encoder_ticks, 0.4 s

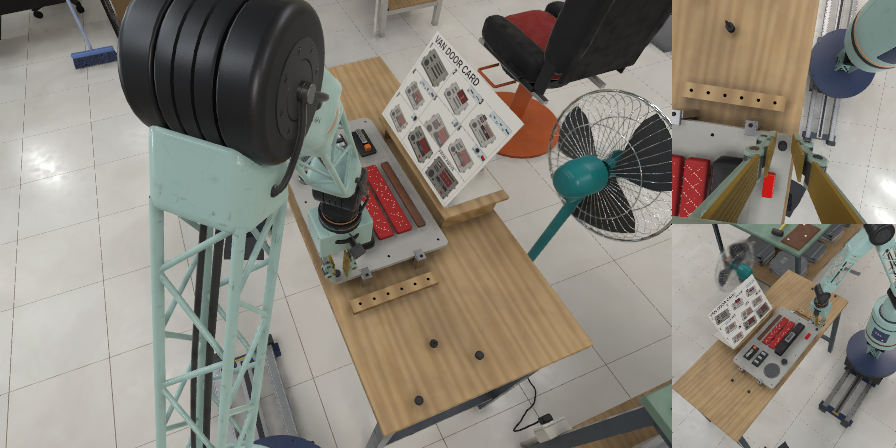R joints 43 23 131 -1 26 137, 428 -368 94, -1 0 -100, -1 100 0, 30. Torso joints 30. Base. Camera -38 -177 1036, 53 -21 -82, -36 -93 0
2533,2315,3537,2041,2343,3612,30,30,0,0,2048

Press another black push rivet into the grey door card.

2626,2268,3589,2041,2341,3324,40,30,0,0,2048
